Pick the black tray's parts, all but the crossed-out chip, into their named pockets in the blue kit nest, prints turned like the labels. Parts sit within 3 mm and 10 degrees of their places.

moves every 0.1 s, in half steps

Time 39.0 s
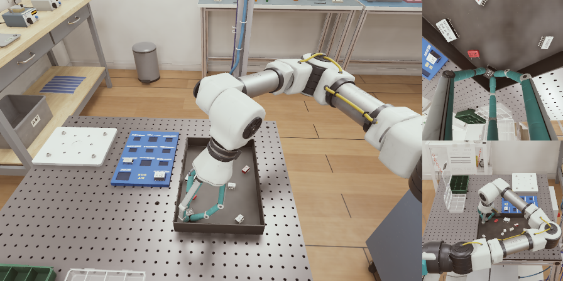C542 R489641337466593488533500406017t500474700i507505699m492505700e572586411

Ri500499500m501498500
Rt500504499i500498500
Ri500496500m501497500
Rt500503499m501496499
R500492498
R502482498
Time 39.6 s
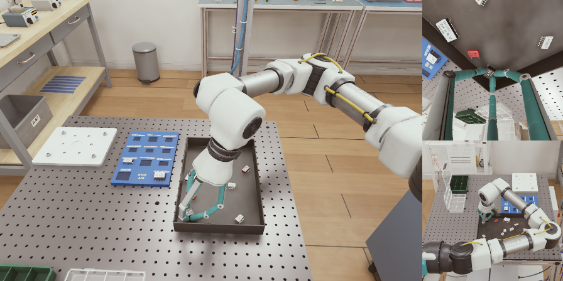C542 R489641337466593488533500406016t500475700i508504700m493504700e572586411

R502464498
R502446498
R495432503506504501500
R487426514513508505500
R471434531519514506500
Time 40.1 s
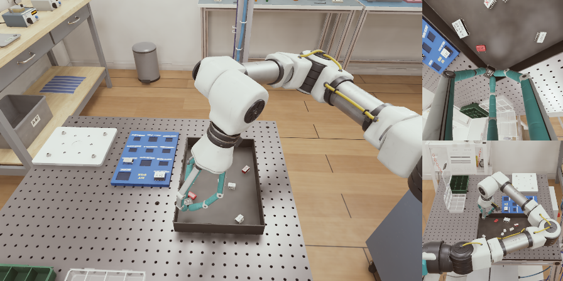C542 R488630339465593492531503405016t500474700i508504700m493504700e569584410

R454446552523520509500
R437466573519524508500
R426482586513526507500
R422494596507526506500
R422502598501526504500e500502500
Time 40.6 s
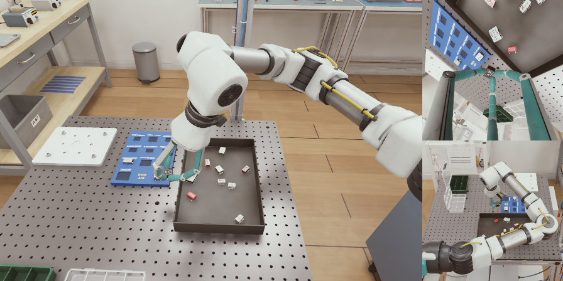C542 R474623356461592509514515402016t500474700i508504700m493504700e564582408

R421512600497524503500e502502500
R422522598491524502500
R430534589485520501500
R441542575480516498500
R460544551480508496500
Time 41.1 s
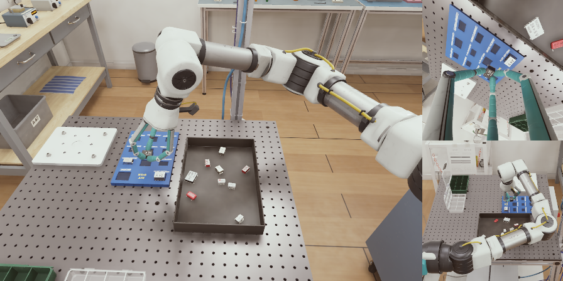C542 R457629376463593507498507400016t500474700i508504700m493504700e563583407

R477542530484504497500
R492534510
R498522502
R503512497
hold
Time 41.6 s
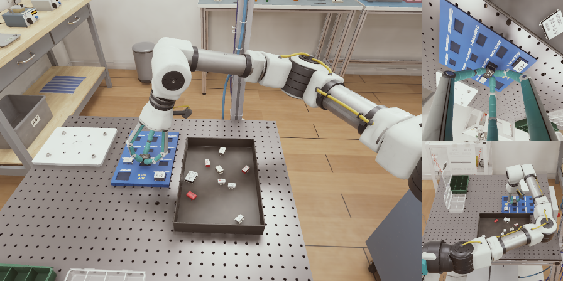C542 R454637380465594501496500400016t500474700i508504700m493504700e563586407

hold
hold
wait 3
R500498498500502500500
R500502498500504500500
R500506498
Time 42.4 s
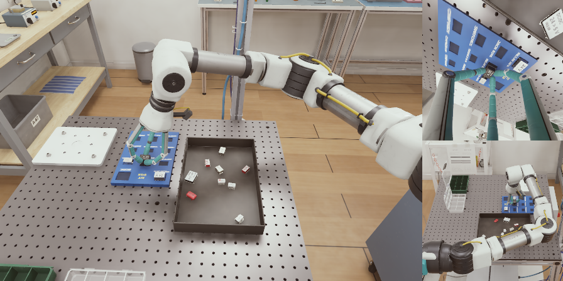C542 R454637380465594502495500400016t500474700i508504700m493504700e563586407

R501510496
R503508497
R503506497
R502502498
hold
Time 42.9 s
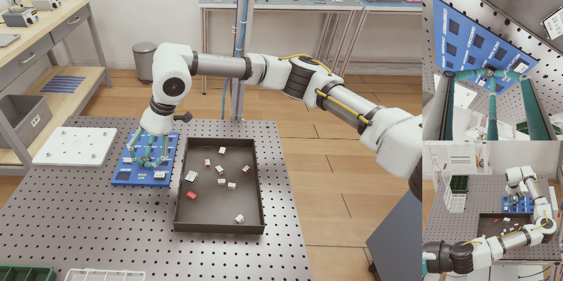C542 R454639380465594502495500400016t500474700i508504700m493504700e563587407

hold
hold
Rt500497500i502501500m498501500
hold
hold
Rt500497500i501501500m498501500
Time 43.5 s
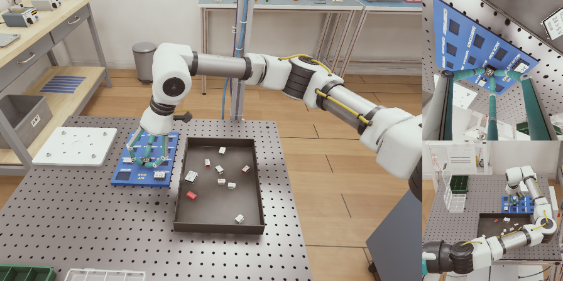C542 R454639380465594502495500400020t500471700i510505700m491505700e563587407

Ri501501500m498501500
Rt500497500m498501500
Rt500497500i501501500
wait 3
R503490497
R503480497
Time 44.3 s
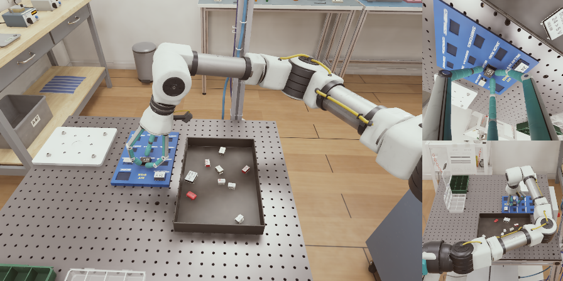C542 R454639380465594502495500400026t500467700i511506700m489506700e563587407

R505468497502496502500
R511460496507490504500
R528460496518476504500
R546464494530460504500
R565478491542442503500
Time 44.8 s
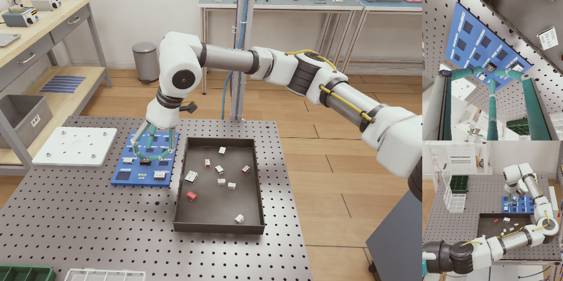C542 R459632380462592507511512401026t500467700i511506700m489506700e566585408

R576488490549428500500
R582496489551418492500
R584498491550416486500
R584498491547416479500
R584498491544416475500
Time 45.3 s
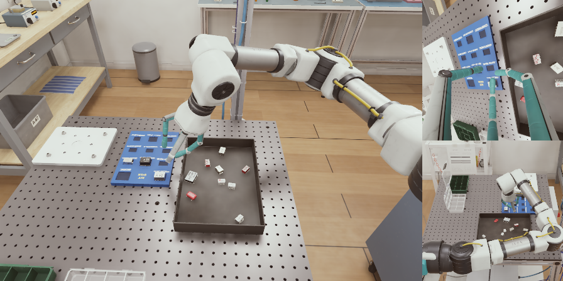C542 R477631379461590516566540436026t500467700i511506700m489506700e578583413

R584496491541414470500
R583496493537414469500
R583496493534412466500
R581496493528412463500
R579496494523410460500
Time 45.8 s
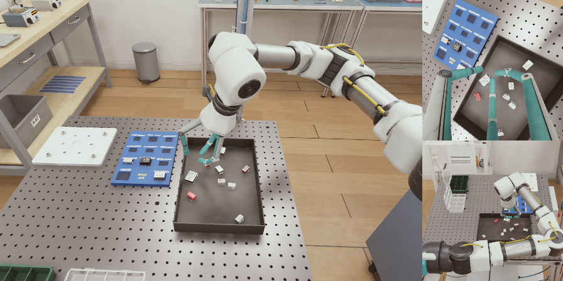C542 R495631378472594518596528503026t500467700i511506700m489506700e586582414

R577496496515412456500
R570496497509420459500
R558498496504434462500
R538498496500454471500
R521498496498472481500
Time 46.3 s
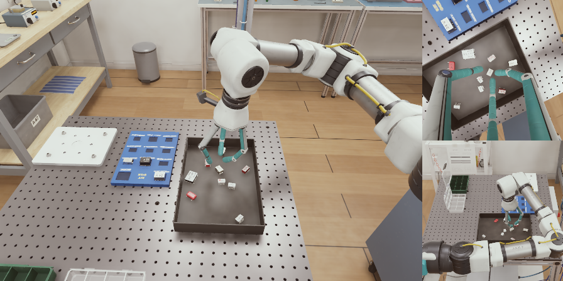C542 R509631377490599513585502552026t500467700i511506700m489506700e588582415

R511496496
hold
hold
hold
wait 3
R502506498
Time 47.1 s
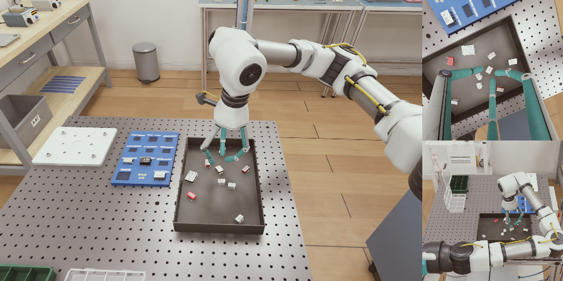C542 R510631377492599511584500555026t500467700i511506700m489506700e588582415

R502514498
R502528498
R502534498
R502540498
R503540497
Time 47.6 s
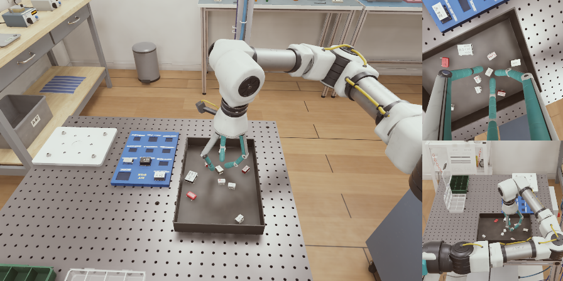C542 R510638377492599512584500555026t500467700i511506700m489506700e589583415

R503530497
R503516497
R502504498
hold
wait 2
Rt500503500i497498500m502499500
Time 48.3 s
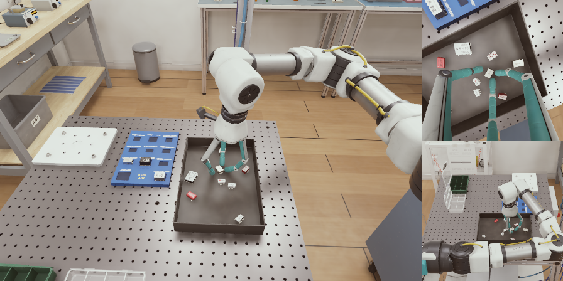C542 R510642377492599512584500555026t500467700i511506700m489506700e590583415

hold
Rt500503500m503499500
Rt500503500m502499500
Rt500503500i499500500m502499500
Rt500503500
Rt500503500
Rt500503500
Rt500503500
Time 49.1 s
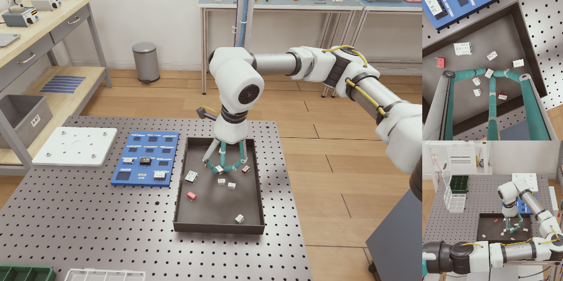C542 R510642377492599512584500555016t500474700i508505700m493504700e590583415

Rt500503500
Rt500503500
Rt500503500
Rt500503500
hold
Rt500503500
R500492498t500504499
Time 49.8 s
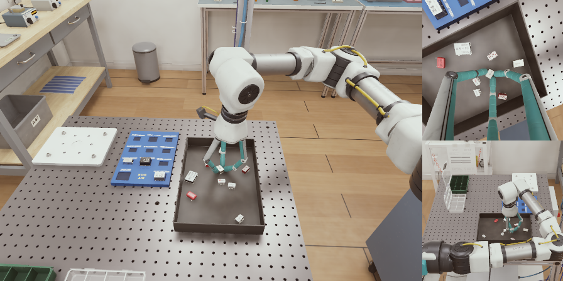C542 R510642377492599511584500555013t500479700i507505700m493505700e590583415

R500482498t500503499i501498499m499499499
R498468500505498507500t500502499m499498499
R489454502509492514500t500501499i502497499m499497499
R469446510517480524500t500501499i501498500
R443448518522466531500m500497500
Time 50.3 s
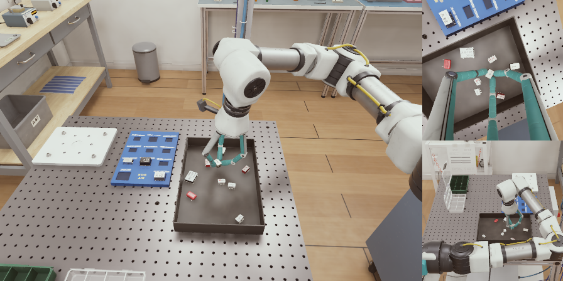C542 R507635378485598515581504559013t500479699i509504699m492504699e591582415

R411462532525452528500i499498501m501498501
R386476543523442517500
R371488548521436507500e456496495
R364496551517434497500
R362498552514434491500
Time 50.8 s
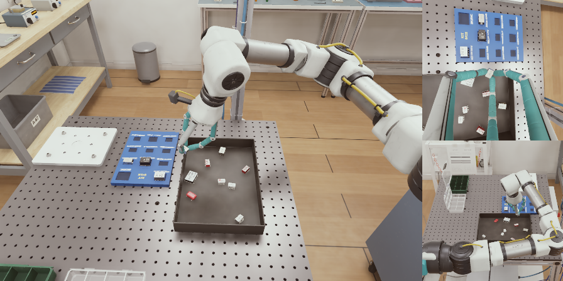C542 R482630388466592519549500587013t500479699i508504700m492504700e583582414

R366504553510434484500
R375512549500440473500
R393520542491448467500
R427524527486464468500
R458526514489478477500
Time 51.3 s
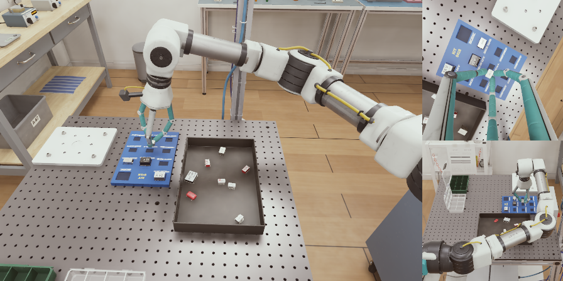C542 R457634397480598504508498600013t500479699i508504700m492504700e558582405

R485520505495490487500
R498514502
R500508498500500500500
hold
hold
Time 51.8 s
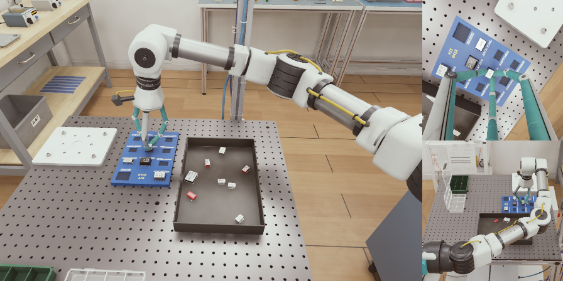C542 R455638398486599500503500600013t500479699i508504700m492504700e553583402

hold
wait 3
R503500497
R505502497
R505506497
R502508498
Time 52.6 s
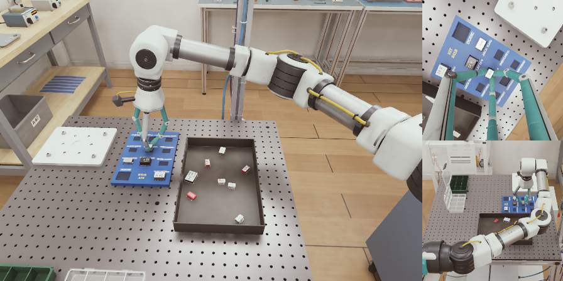C542 R455638398486599500504500600013t500479699i508504700m492504700e553583402

R502508498
R503508497
R503504497
hold
hold
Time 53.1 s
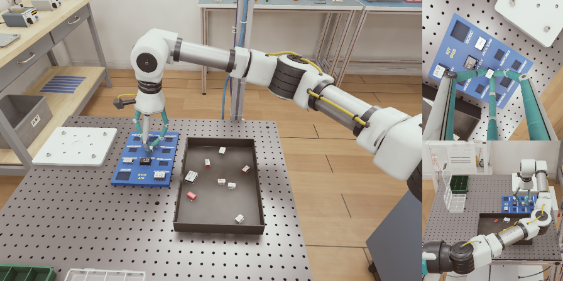C542 R455640398486599500504500600013t500479699i508504700m492504700e554584402

Rt500497500i502501500m498501500
Rt500498500
Rt500498499
Rt500497500m498501500
hold
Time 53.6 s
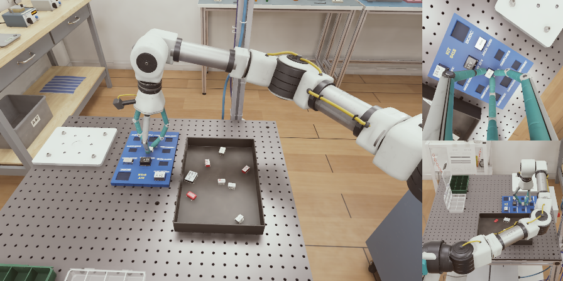C542 R455640398486599500504500600017t500476699i510505701m492504700e554584402

Rt500496501m498501500
Rt500496500m497502500
Rm497502501
Rt500497500m496502501
Rt500496500
hold
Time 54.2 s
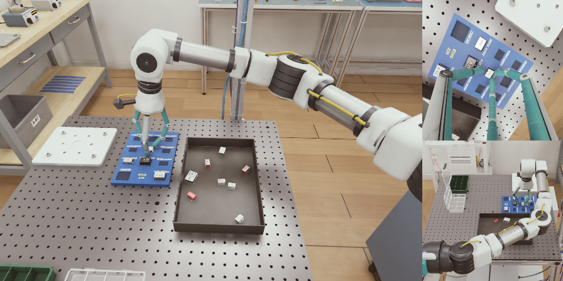C542 R455640398486599500504500600023t500469699i510505701m489506700e554584402

Rt500496500
Rt500498500m498501501
R502496498m499501501
R502488498m500500501
R503478497502500500500
R509462494509500508500
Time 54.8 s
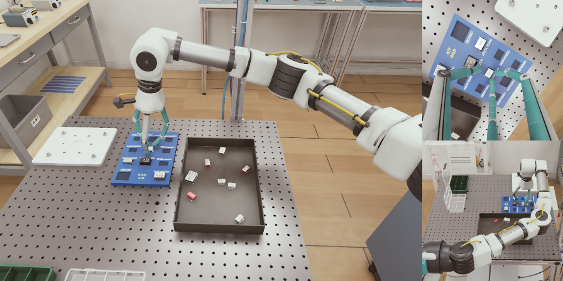C542 R455639398486599500504500600026t500466699i510505701m488506701e553583402

R521452488515498517500t500499500i501501499m500500499
R551448482525498528500
R581454474532496533500m500501499
R612468465527492528500i501501500
R632482459517490516500
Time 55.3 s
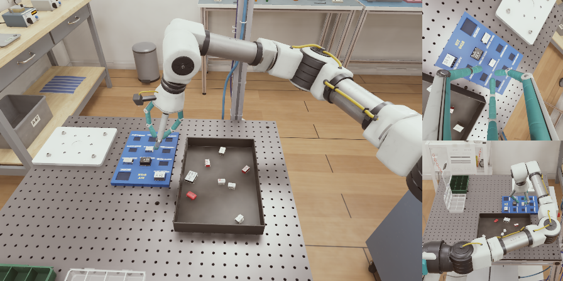C542 R465630395467593517503483598028t500465699i511506700m489506699e572582411

R640494458506488501500
R637498460498488489500
R622500467485488474500
R599502476473488464500
R565506485470490461500
